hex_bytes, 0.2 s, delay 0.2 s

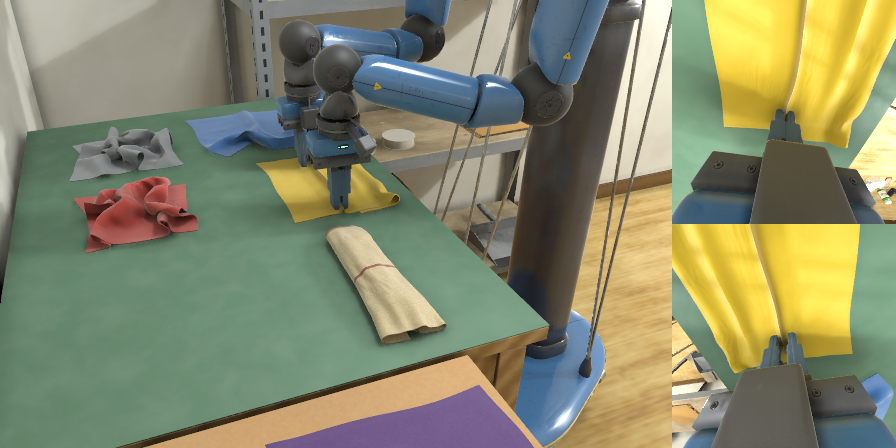R -62 498 1109, 3 100 1, -95 3 -32, 13. L -2 498 935, 0 100 0, 96 0 29, 3. Base. Camera 1312, -1 50 86, 100 2 0

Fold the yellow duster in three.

800800800800800800EF9800800800800800800EF7800800800
